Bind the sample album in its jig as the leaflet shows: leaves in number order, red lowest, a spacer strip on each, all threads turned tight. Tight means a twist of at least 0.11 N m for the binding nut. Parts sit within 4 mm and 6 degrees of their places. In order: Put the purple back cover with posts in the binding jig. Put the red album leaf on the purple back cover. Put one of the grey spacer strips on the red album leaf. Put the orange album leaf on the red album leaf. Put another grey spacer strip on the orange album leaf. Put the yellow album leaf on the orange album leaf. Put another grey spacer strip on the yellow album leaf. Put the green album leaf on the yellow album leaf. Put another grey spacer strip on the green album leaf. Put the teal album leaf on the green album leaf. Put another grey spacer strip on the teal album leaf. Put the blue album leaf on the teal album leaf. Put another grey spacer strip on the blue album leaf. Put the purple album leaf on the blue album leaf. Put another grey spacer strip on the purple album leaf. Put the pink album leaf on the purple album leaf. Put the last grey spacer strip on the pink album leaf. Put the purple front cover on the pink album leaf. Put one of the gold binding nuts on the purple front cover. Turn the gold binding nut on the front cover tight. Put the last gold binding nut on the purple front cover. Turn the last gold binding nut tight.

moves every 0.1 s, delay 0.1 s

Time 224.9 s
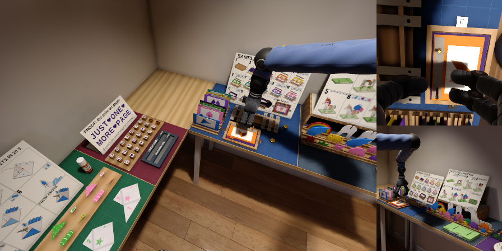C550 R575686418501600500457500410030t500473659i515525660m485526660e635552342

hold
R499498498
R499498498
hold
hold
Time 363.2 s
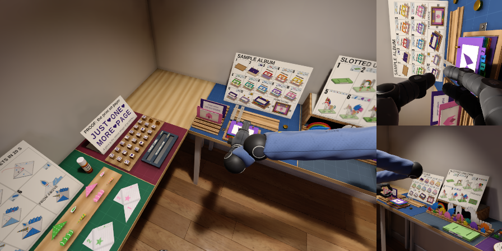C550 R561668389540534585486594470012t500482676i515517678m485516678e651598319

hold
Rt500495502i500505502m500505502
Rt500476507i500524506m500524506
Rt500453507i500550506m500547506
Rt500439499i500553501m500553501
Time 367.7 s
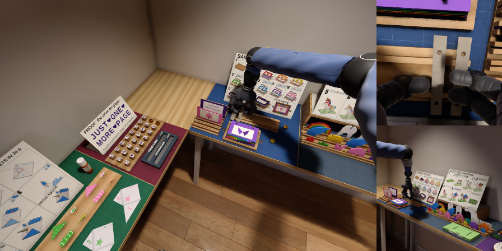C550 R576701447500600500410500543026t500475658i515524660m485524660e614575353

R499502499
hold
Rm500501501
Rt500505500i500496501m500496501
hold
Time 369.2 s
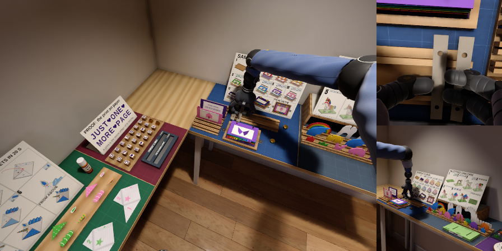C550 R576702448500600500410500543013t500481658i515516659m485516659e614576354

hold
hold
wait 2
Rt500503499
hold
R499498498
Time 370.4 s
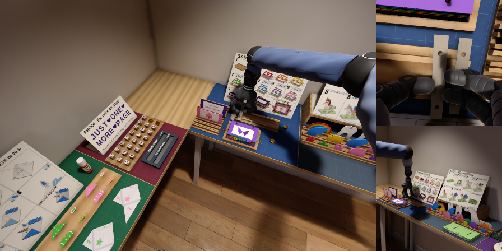C550 R577696447500600500406500534012t500482658i515516660m485516660e616571353

R504468487500473500500e512473497
R502470481500467500500e515473495
R498475475500466500500e518478491
R495482470500467500500e519482490
R493488465500466499500
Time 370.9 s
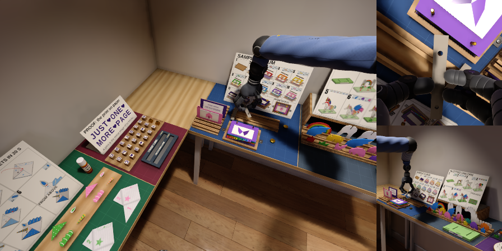C550 R577681436500600501403500476012t500482658i515516660m485516660e628556347

R491492462500464500500
R492502461499464500500
R493507465499465500500e511494492
R494514470499468500500
R496516477499472500500
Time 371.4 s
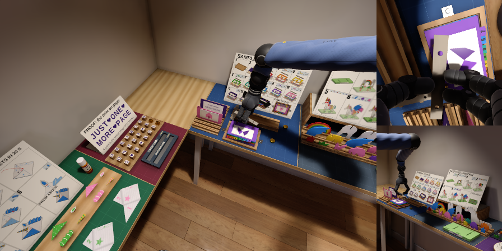C550 R573684417500600502439502421012t500482658i515516660m485516660e636551341

R499513485498480500500
R500508492498488500500i500497499m500497499
R499503496
R499500498500499500500
hold
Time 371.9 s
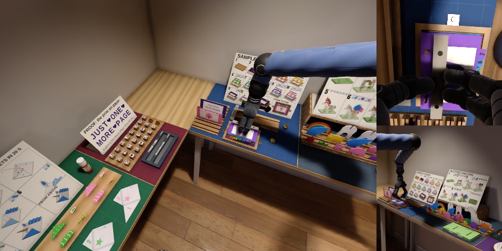C550 R573689413500600500458500409012t500481659i515516660m485516660e636552341

hold
R500499504
R502500509
R503501511
R503501510500499499500
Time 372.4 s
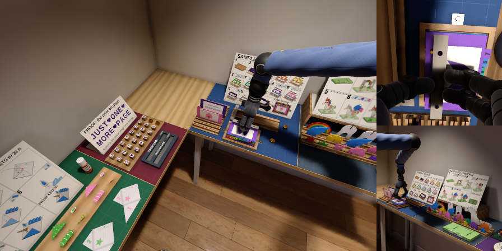C550 R574689416500600500457500410012t500481659i515516660m485516660e635553342

R501500505
R499500500
R499501499
R499502499
R499503499
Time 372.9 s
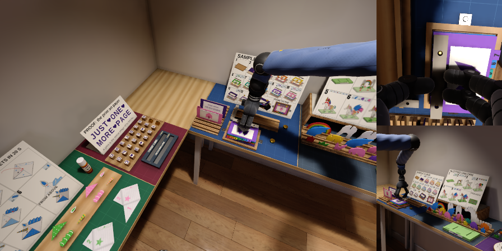C550 R574691418501600500458500409012t500481659i515516660m485516660e634553343

R499503499
R499504499
R499504499
R499502499
hold
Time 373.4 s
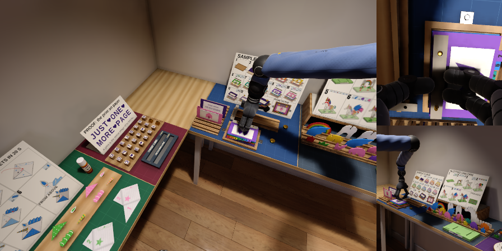C550 R574694418501600500458500409012t500481659i515516660m485516660e633555343

hold
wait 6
R499500499
R499502499t500502499i500498499e498501503
Rt500501500i500499500m500499500
R499499500t500499500i500501500m500501500
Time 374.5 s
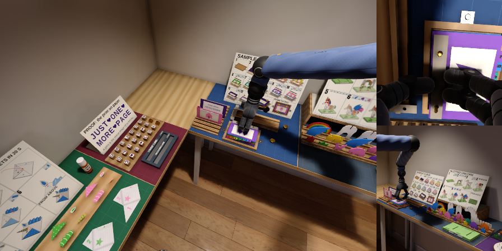C550 R574694418501600500458500409012t500481659i515516660m485516660e633555344

Rt500498500i500502500m500503500
Rt500496500i500504500m500504500
Rt500494500i500506500m500506500
Rt500493500i500508500m500508500
Rm500506500
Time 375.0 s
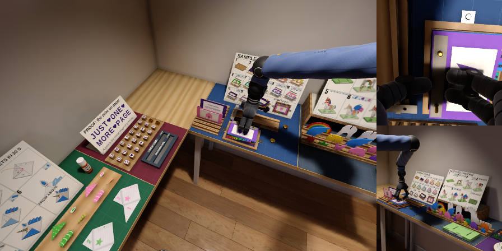C550 R574694418501600500458500409024t500475659i515522660m485522660e633555344

Rt500498500
hold
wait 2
R499498499
R499494499
R499488499
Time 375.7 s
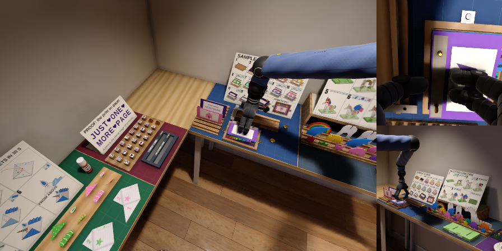C550 R574694418501600500458500409030t500473659i515525660m485525660e633554343

R499480499
R499476499
R499483498
hold
hold
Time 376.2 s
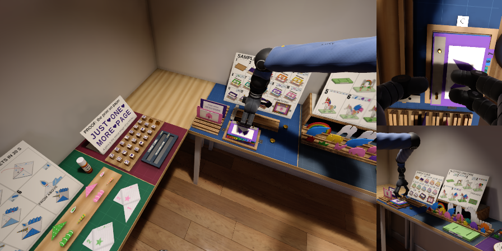C550 R575686418501600500458500409030t500473659i515525660m485525660e634550342

hold
hold
Ri500501500
Rt500493507i500508507m500508507
Rt500475517i500528518m500528518
Rt500451519i500550518m500550518
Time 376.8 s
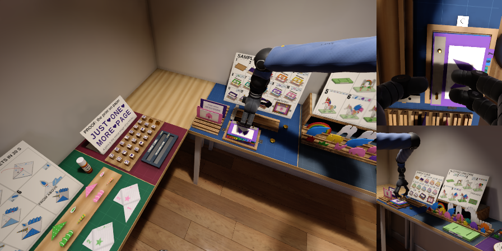C550 R574686418501600500458500409039t500468663i515531665m485530665e634550342

Rt500450511i500553509m500553509
hold
Rt500481496i500517497m500517497
Rt500491497
Ri500502499
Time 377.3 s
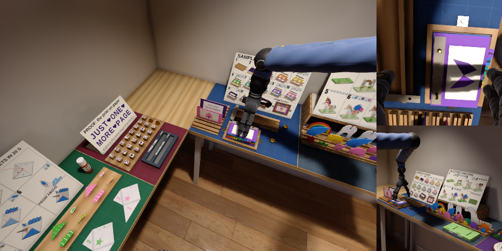C550 R574686418501600500458500409152t500411677i515589678m485589678e634550342

R499498499500501500500t500505500i500496500m500496500
R496494499500506502500t500513500i500488500m500488500
R493490499499512503500t500512500i500488500m500488500
R489484499498521505500t500509500i500489500m500489500
R484479498498528506500t500506500i500489500m500489500e509505494
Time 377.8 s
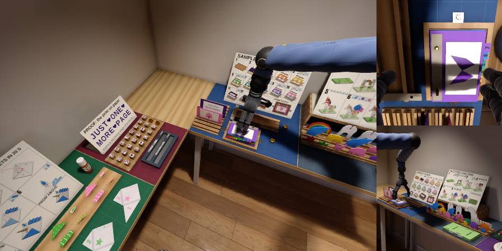C550 R572683418497600499446498416134t500421677i515578678m485578678e636551341

R482478499498531506500t500506500i500489500m500489500e507503495
R481480500497532505500t500506500i500489500m500489500
R480481501496533504500t500507500i500489500m500489500
R480482501496534503500t500507500i500489500m500489500
R479482502497535501500t500508500i500489500m500489500
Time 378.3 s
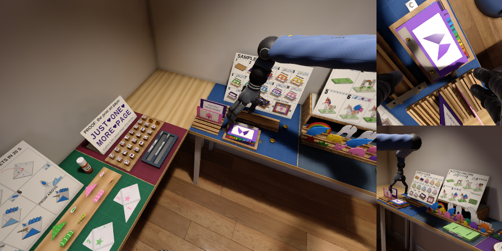C550 R562673419487599499408488463107t500431677i515561678m485561678e638553339

R479483503497535500500t500508500i500489500m500488500e493504506
R478485504497535500500t500509500i500488500m500488500
R478487505497535499500t500509500i500488500m500488500e485494511
R478489505497534498500t500509500i500488500m500488500e482487513
R479490505498534498500t500509500i500488500m500488500e480491513
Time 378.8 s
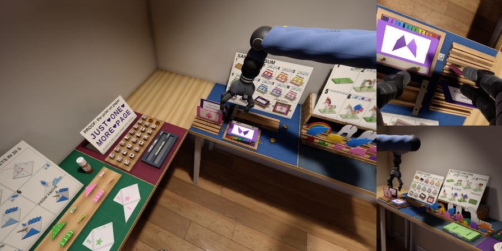C550 R551665421488599502405488529076t500444677i515543678m485543678e632550344

R479493505498535498500t500511500i500488500m500488500e480490513
R478493506499536498500t500511500i500487500m500487500e475489515
R477494507499536497500t500512500i500487500m500487500e472487516
R478497507499537498500t500513500i500487500m500487500e470489516
R478498507499537498500t500513500i500487500m500488500e470490515
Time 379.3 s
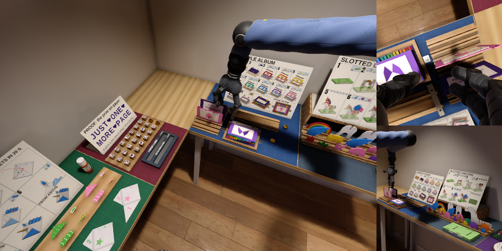C550 R540662426495600505445493583041t500461677i515524679m485524678e619544352

R478500506499537498500t500514499i500494499m500494499e472499514
R479501507499536499500t500514499i500495499m500495499e474507513
R481504505498534499500t500513500m500497500e474505512
R481504506498534500500t500501499i500497499m500497499e472502512
R482504506498532500500t500502498i500495499m500495499e477507510
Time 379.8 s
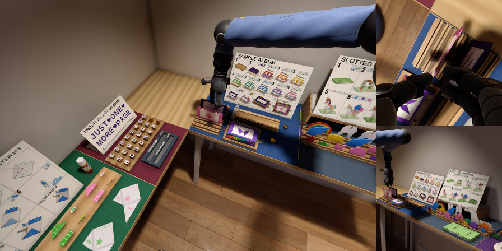C550 R529663429500600502510498599010t500482677i515514678m485514678e604543359

R486504503498524500500t500501500i500501500m500499500e485513507
R491502501499516500500t500506500i500499500m500499500e489512505
R497500500500508500500t500506499m500499499e496507502
R498499500i500498499
Rt500499501i500501501m500501501
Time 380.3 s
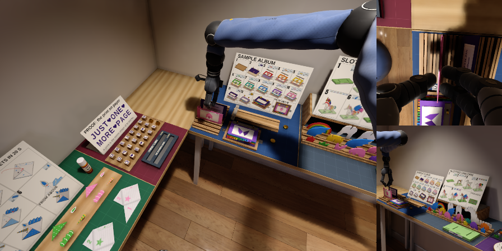C550 R525666431500600500543500590003t500486675i515512677m485511677e600547361

Rt500501500i500499500m500500501
R499499499t500503499i500498499m500498499
R501503499t500499501i500501501m500502501
R502508499i500502501m500503501
R501511499
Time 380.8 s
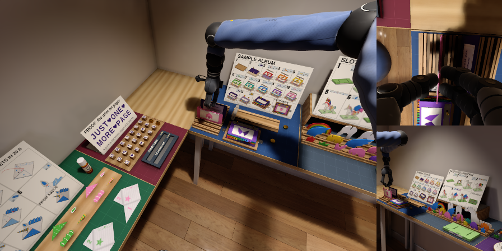C550 R525668431500600500542500591004t500486676i515512678m485512678e600548361

R500512499
R499513499
R499512499
R499509499
R499506499e497504503
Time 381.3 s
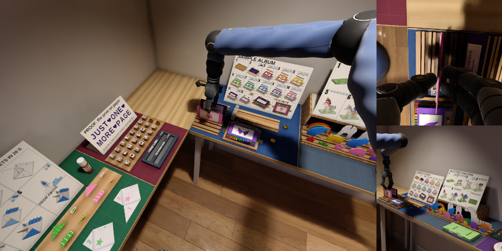C550 R526675431500600500542500591006t500485677i515513678m485513678e600553361

R499504499
R498504499
hold
R499500499
Rt500504500i500496500m500496500
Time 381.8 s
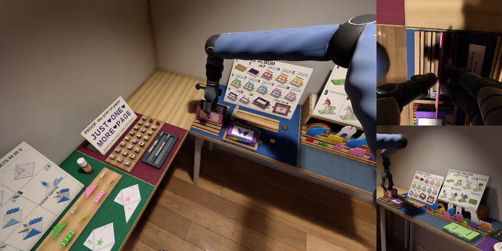C550 R525678432500600500542500591006t500485677i515513678m485513678e599555361

Rt500505500i500495500m500495500
Rt500505500i500495500m500495500
Rt500504498i500497498m500497498
Rt500514493i500490495m500490495
Rt500522487i500483491m500483491
Rt500524487i500481491m500481491
hold
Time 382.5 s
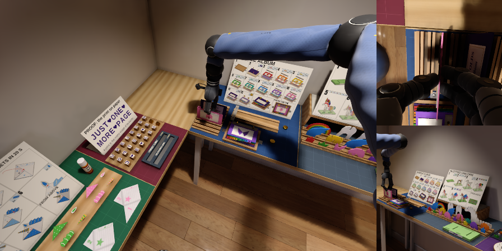C550 R525678431500600500542500591000t500490676i515510677m485510677e599555361

Ri500481491
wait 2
R499495499
R499490499
R499480499499500500500
R499469500498500501500
R499455500498500501500e500478499
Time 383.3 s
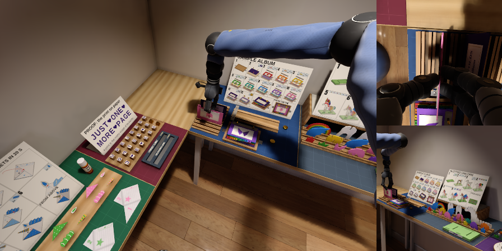C550 R525673431499600499542501591000t500490676i515509677m485510677e600551361

R501447499e499467498
R505448498500496499500e500455495
R511455495502490499500e508458491
R520464491506481497500e520466486
R528474487509473495500e531474481
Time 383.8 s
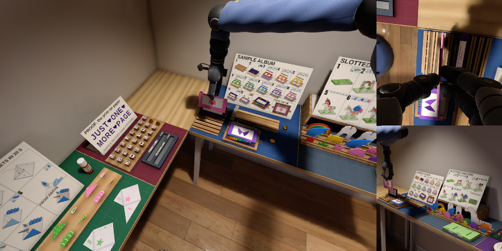C550 R530647430500600501532499595000t500490676i515509677m485510677e607529356

R532480486511469494500e535476478
R531485485511468493500e536479476
R527489485511469492500e534487477
R524493485511470490500e535497478
R524496484512470488500e532498479
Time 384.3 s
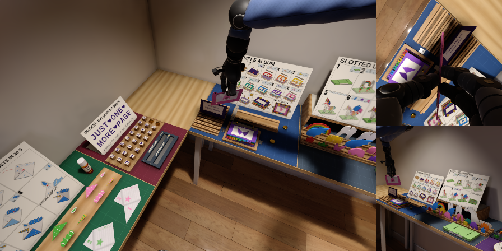C550 R546639423506597524473478594000t500490676i515509677m485510677e625519343

R523498484513470487500e530495478
R521499483512471486500e525496480
R519502483512473484500e523500482
R518505483513474482500e520504485
R517508483513474480500e519507487
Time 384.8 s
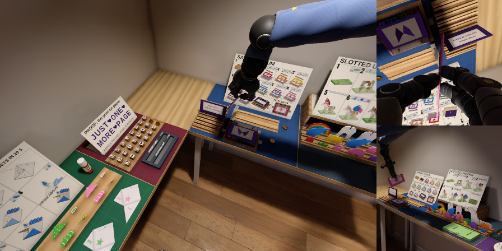C550 R558639416511585551422475558000t500490676i515509677m485510677e638517333

R515510483512475478500e521517489
R514511483512476477500e525535489
R512513484512479476500e523540491
R510515485512481476500e519540493
R507517485510483475500e511534497
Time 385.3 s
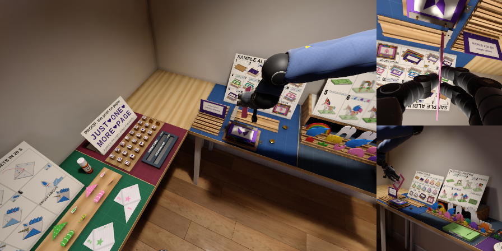C550 R567646408515566574401507514000t500490676i515509677m485510677e648532328

R505518486510484474500e504523502
R503521486509485472500e490510512
R502524486508487470500e470502527
R500524487507490471500e475515523
R498520489505492474500e489533513
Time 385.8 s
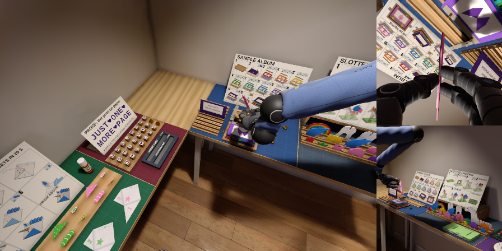C550 R570658401521544587418556491000t500490676i515509677m485510677e643543335

R497520489503494477500e491540510
R493519492502495478500e493543506
R493519494501497479500e498548501
R493520494500498479500e495545501
R491520495499498478500e492544501
